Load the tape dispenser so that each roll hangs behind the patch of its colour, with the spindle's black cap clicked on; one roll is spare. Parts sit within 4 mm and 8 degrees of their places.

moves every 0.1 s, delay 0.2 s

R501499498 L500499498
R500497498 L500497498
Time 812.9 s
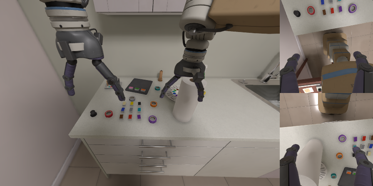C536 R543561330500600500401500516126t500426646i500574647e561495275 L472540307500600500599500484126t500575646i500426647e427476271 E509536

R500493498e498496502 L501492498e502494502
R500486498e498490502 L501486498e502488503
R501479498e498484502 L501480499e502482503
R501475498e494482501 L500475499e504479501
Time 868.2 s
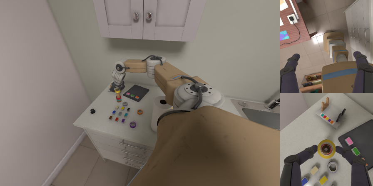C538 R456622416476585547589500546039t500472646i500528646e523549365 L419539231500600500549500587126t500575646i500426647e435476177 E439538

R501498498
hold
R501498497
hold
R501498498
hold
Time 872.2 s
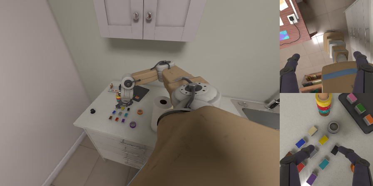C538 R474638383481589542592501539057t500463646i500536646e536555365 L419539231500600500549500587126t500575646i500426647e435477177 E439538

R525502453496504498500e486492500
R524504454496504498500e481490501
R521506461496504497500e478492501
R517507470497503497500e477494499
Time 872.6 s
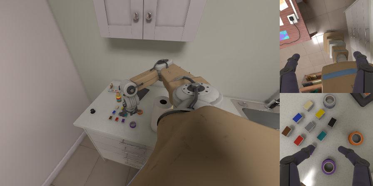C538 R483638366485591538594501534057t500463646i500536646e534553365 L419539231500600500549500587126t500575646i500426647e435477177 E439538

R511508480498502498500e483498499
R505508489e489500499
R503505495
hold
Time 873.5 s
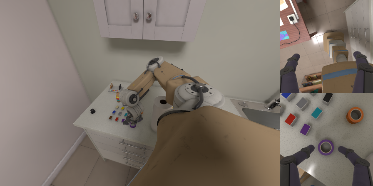C538 R491644353489593534596500529057t500463646i500536646e525551365 L419539231500600500549500587126t500575646i500426647e435477178 E439538

R500511499t500504500i500495500
R501506499t500501500i500501500
Ri500501500
Rt500499500
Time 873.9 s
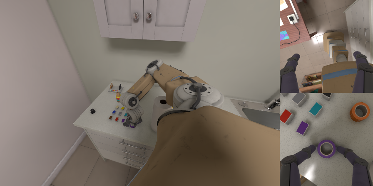C538 R491649353490593534596500529050t500466646i500533646e525554365 L419539231500600500549500587126t500575646i500426647e435477177 E439538

Rt500505500i500496500
hold
hold
Rt500505500i500495500
Rt500502500i500499500
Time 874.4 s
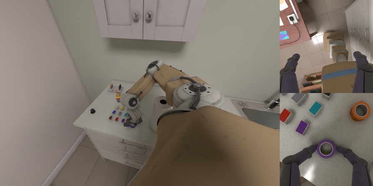C538 R491649353490593534596500529045t500469646i500531646e525555365 L419539231500600500549500587126t500575646i500426647e435477178 E439538

Rt500503499i500495499
Rt500506498i500490498
Rt500509497i500485496
Ri500486497
Rt500510498i500486497
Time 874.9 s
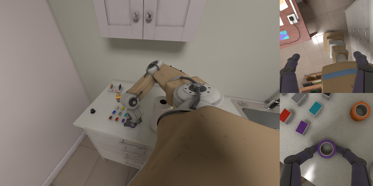C538 R491649353489593534596500529040t500472646i500529646e525555365 L419539231500600500549500587126t500575646i500426647e435477178 E439538

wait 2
R499491499
R498484502t500506499i500491498
R494477511500499500500t500503499i500494499
R489473521500498500500
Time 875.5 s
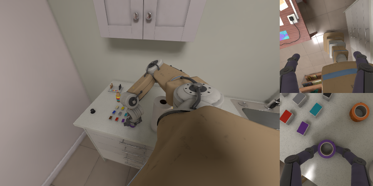C538 R490647353489593534596500529038t500473646i500528646e525554365 L419539231500600500549500587126t500575646i500426647e435477177 E439538

R482472532500497500500
R477474540500496500500
R475477544500496500500t500506499i500493498
R474478546501496500500t500507499i500491498
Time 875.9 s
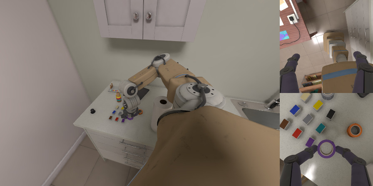C538 R485637364488594533595500532040t500472646i500528646e530548366 L419539231500600500549500587126t500575646i500426647e435477178 E439538

R474479547501496501500t500508498i500490497
R475480547501496501500t500508498i500488497e491490499
R475480548501496500500t500509498i500487497
R475481546501496500500i500486497
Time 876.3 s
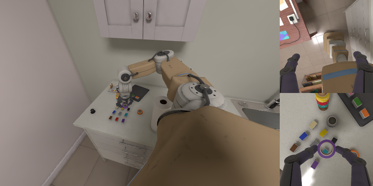C538 R475630380487594533593500537039t500472646i500528646e532544366 L419539231500600500549500587126t500575646i500426647e435477177 E439538

R474482547501496501500
R475483546501496501500t500509497
R478488540501497500500
R482493533501498500500
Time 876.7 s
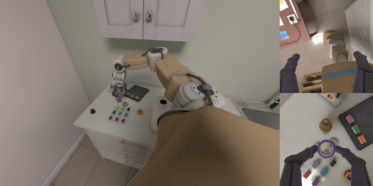C538 R463622403484594531590501543038t500472646i500528646e524540365 L419539231500600500549500587126t500575646i500426647e435477177 E439538

R488500522
R494504511502499500500
R499504503t500507498i500489497
Rt500504499i500493498
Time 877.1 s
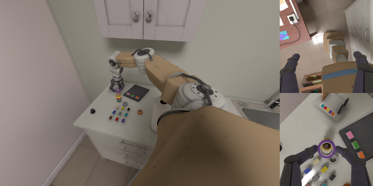C538 R457621415483594531589501545038t500473646i500528646e510541361 L419539231500600500549500587126t500575646i500426647e436477177 E439538

Ri500494499
hold
Rt500506499i500492498
Ri500490498
R501498497t500508498i500489497
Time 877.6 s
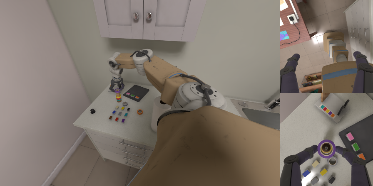C538 R456622417483593532589500546040t500472646i500528647e509542361 L419539231500600500549500587126t500575646i500426647e435477177 E439538

Ri500487497
R501498497i500489497
Ri500488497
Ri500489497
Rt500508498i500488497
R501501498t500509498i500486496
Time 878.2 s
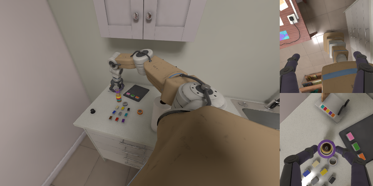C538 R456622416483593532589500546039t500472646i500528646e509542361 L419539231500600500549500587126t500575646i500426647e436477177 E439538

R501506498
R501508498
R501507498t500506499i500491498
R501508498t500504499i500495499
R501512497
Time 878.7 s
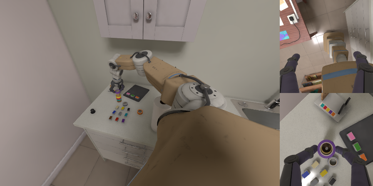C538 R456625416484593532589500546038t500472646i500527646e508543361 L419539231500600500549500587126t500575646i500426647e436477177 E439538

R501514497
R501514497t500506499i500493499
R501509498500500500500t500503499i500496499
R501504498t500499500i500499500
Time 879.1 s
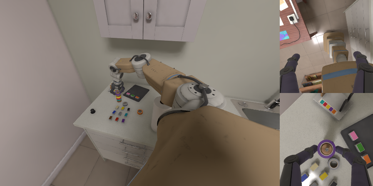C538 R456630416484593532589500546040t500472646i500528646e507546360 L419539231500600500549500587126t500575646i500426647e436477177 E439538

Rt500497500i500502500
Rt500496500i500504500
Rt500496500
hold
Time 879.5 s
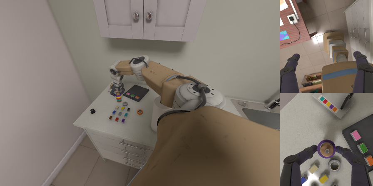C538 R456633416484593532589500546042t500470646i500529646e506548360 L419539231500600500549500587126t500575646i500426647e436477177 E439538

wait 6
R502497498i500501500
hold
R501497498
hold
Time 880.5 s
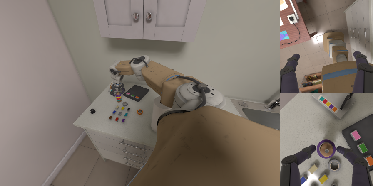C538 R456633416484593532589500546049t500467646i500533646e507548360 L419539231500600500549500587126t500575646i500426647e436477177 E439538

hold
R505496492t500496500i500503500
R509494484
R516493476500503500500i500503500
R523493470501506500500
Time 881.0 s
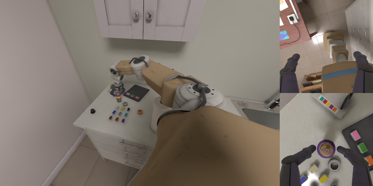C538 R457633416484593532589500546051t500466646i500534646e508548360 L419539231500600500549500587126t500575646i500426647e436476177 E439538

R531496467503511501500
R536500468505516501500
R539505469505519500500
R540507472505519500500
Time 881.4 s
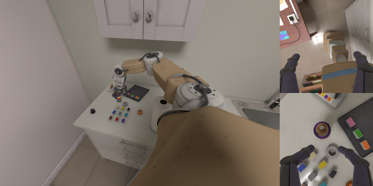C538 R464631407485593534592500540056t500463646i500536646e523545365 L419539231500600500549500587126t500575646i500426647e435477177 E439538

R540508473505519500500
R541509473505520500500e506504501
R540510474504520500500e499502500
R539511475505519500500e491498500
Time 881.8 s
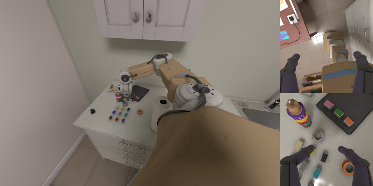C538 R482634394496589545599499512057t500463646i500536646e532547366 L419539231500600500549500587126t500575646i500426647e435477177 E439538

R534512478504517500500e487499499
R529512481504514500500
R520513487502509500500
R511512492501504500500
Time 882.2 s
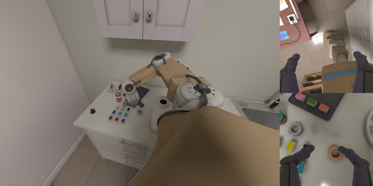C538 R497638385507586551599500486057t500463646i500536646e531547366 L419539231500600500549500587126t500575646i500426647e435476177 E439538

R504506497
hold
hold
R500498498
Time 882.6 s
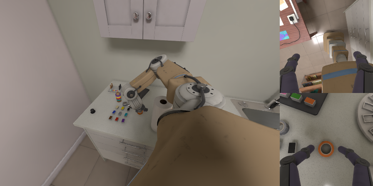C538 R503643382511585552598501478057t500463646i500536646e529549366 L419539231500600500549500587126t500575646i500426647e436476177 E439538

R501499498
R501504499t500504500i500494500
R501510499t500503500i500498500
R500512499t500504500i500495500
R500510498t500501500i500501500
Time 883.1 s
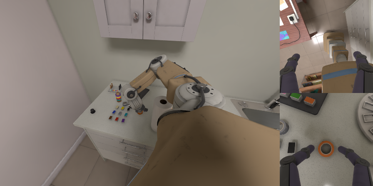C538 R503644382511585552598500478056t500463646i500536646e529550366 L419539231500600500549500587126t500575646i500426647e436476177 E439538

R500505498
R500501498t500499500i500501500
hold
Rt500505500i500495500
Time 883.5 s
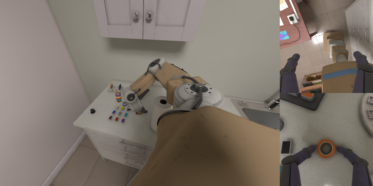C538 R503649382511585552598500478050t500466646i500533646e528552365 L419539231500600500549500587126t500575646i500426647e436476177 E439538

Rt500505500
Rt500505500
Rt500505500i500495500
Rt500502500i500499500
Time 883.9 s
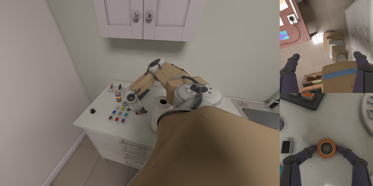C538 R503649382511585552598500478044t500470646i500531646e528552365 L419539231500600500549500587126t500575646i500426647e436476177 E439538

Rt500503499i500495499
Rt500506498i500489497
Rt500509497i500485496
hold
Rt500509498i500486497
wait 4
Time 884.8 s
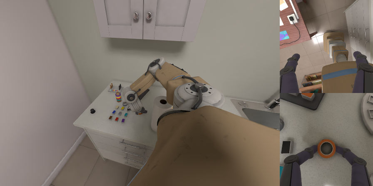C538 R503649382511585552598500478039t500472646i500528646e528552365 L419539231500600500549500587126t500575646i500426647e436476177 E439538

R500498500
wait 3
R500492499
R498484500
R490476505500498500500
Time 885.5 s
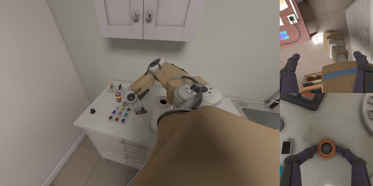C538 R503649382511585552598500478039t500472646i500528646e528552365 L419539231500600500549500587126t500575646i500426647e436476177 E439538

R482473512500495500500
R472470520500493500500
R466471525500492499500
R461473528501491500500e486484499
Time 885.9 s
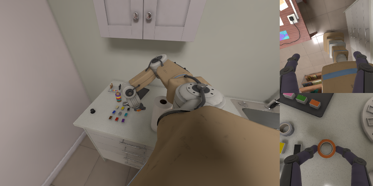C538 R498641385509585552598501482039t500472646i500528646e529548366 L419539231500600500549500587126t500575646i500426647e435476177 E439538

R459475529501491500500e482486498
R458475530501491500500
R458477529500491500500
R458478530500490501500
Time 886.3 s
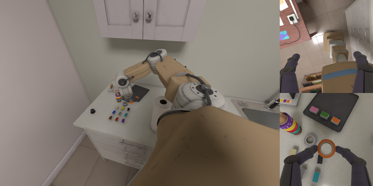C538 R483631397504585553600500493039t500472646i500528646e525542365 L419539231500600500549500587126t500575646i500426647e435477177 E439538

R459480529501490501500
R465485525501492501500
R470490521501494500500
R480498513501496500500
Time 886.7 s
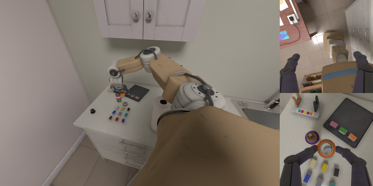C538 R466623409497585552600500506039t500472646i500528646e516540363 L419539231500600500549500587126t500575646i500426647e435477177 E439538

R490503506
R497504501
hold
hold
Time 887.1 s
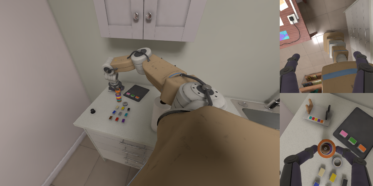C538 R457621416494585552599500512039t500472646i500528646e507541360 L419539231500600500549500587126t500575646i500426647e436477177 E439538

hold
hold
hold
R501502498
R501506497
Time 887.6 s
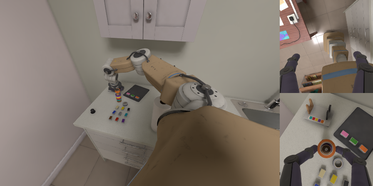C538 R456622416493585552599500512039t500472646i500528646e507541360 L419539231500600500549500587126t500575646i500426647e436477177 E439538

R501507497
R501506498
R501505498
R501505498
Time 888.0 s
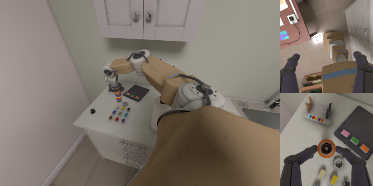C538 R456625416493585552599500512039t500472646i500528646e507543360 L419539231500600500549500587126t500575646i500426647e436477177 E439538

R501506498
R501507498t500507498i500490498
R500504498t500502500i500497500
Rt500499500i500501500
